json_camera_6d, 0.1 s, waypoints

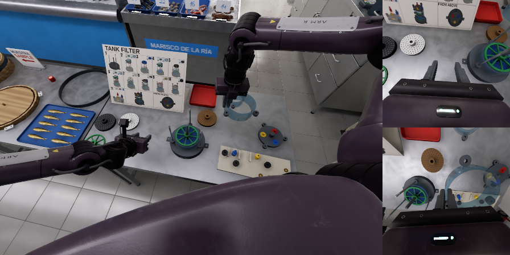R 142 -95 644, -1 52 85, 100 3 -1, 6. L -205 38 675, 13 -22 97, 98 16 -9, 43. Base. Head -17 58. Camera 710, 0 -52 -85
{"right": {"position": [0.142, -0.095, 0.644], "rotation": [0.035, -0.851, 0.524, 0.999, 0.033, -0.014], "gripper": 0.006}, "left": {"position": [-0.205, 0.038, 0.675], "rotation": [0.137, -0.962, -0.234, 0.982, 0.163, -0.094], "gripper": 0.043}, "base": [0.000, 0.000, 0.000], "head": [-0.295, 1.018]}

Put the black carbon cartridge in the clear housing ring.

{"right": {"position": [0.096, -0.097, 0.618], "rotation": [0.823, -0.483, 0.298, 0.568, 0.702, -0.430], "gripper": 0.000}, "left": {"position": [-0.330, -0.002, 0.737], "rotation": [0.131, -0.962, -0.239, 0.983, 0.157, -0.094], "gripper": 0.044}, "base": [0.000, 0.000, 0.001], "head": [-0.289, 1.018]}
